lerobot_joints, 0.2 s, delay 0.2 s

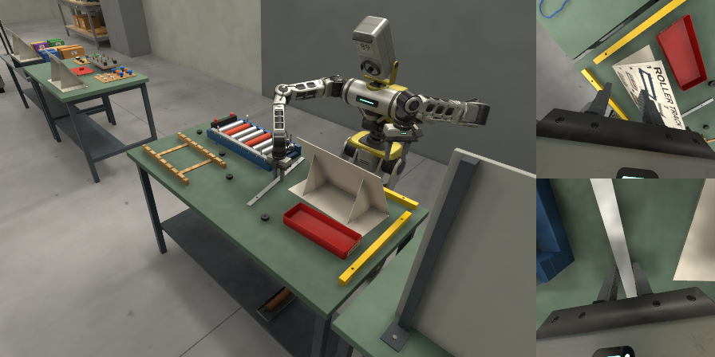R joints 89 29 -113 77 -85 67 -146, 514 -174 14, 0 0 -100, -22 98 0, 26. L joints 130 59 -110 93 -69 104 79, 429 329 318, 0 0 -100, 72 -69 0, 47. Torso joints 414. Base. Camera 1467 769 937, -56 -60 -57, -73 68 0
{"right_j1.pos": 89.1, "right_j2.pos": 29.5, "right_j3.pos": -113.5, "right_j4.pos": 77.0, "right_j5.pos": -85.2, "right_j6.pos": 66.8, "right_j7.pos": -145.7, "right_grip.pos": 24, "left_j1.pos": 129.7, "left_j2.pos": 58.5, "left_j3.pos": -109.9, "left_j4.pos": 92.7, "left_j5.pos": -69.1, "left_j6.pos": 103.6, "left_j7.pos": 79.3, "left_grip.pos": 43, "t1.pos": 414.1, "forward.pos": 0.0, "left.pos": 0.0, "turn_left.pos": 0.0}

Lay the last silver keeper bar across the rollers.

{"right_j1.pos": 90.2, "right_j2.pos": 30.0, "right_j3.pos": -113.1, "right_j4.pos": 78.0, "right_j5.pos": -84.8, "right_j6.pos": 67.8, "right_j7.pos": -145.4, "right_grip.pos": 0, "left_j1.pos": 129.8, "left_j2.pos": 58.6, "left_j3.pos": -109.8, "left_j4.pos": 92.9, "left_j5.pos": -69.1, "left_j6.pos": 103.6, "left_j7.pos": 79.3, "left_grip.pos": 43, "t1.pos": 414.2, "forward.pos": 0.0, "left.pos": 0.0, "turn_left.pos": 0.0}
